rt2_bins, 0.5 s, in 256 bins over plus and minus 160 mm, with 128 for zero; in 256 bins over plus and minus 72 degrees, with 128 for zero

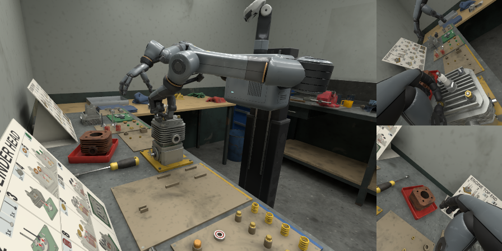R 526 -330 232, -2 0 -100, 99 -10 -2, 96, tips 17 -21 118, 30 113 120, 6 114 121, -19 114 117. L 581 -21 178, 0 0 -100, -18 98 0, 0, tips 18 -35 107, 25 -56 109, 6 -45 63, -13 -42 57. Base. Camera 977 583 379, -62 -73 -29, -77 64 4

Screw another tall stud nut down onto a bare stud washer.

0 128 128 128 128 128 128 0 128 128 128 128 128 128 128 128 128 128 128 128 128 129 128 128 128 157 252 128 136 130 129 120 132 128 128 128 128 128 128 128 128 128
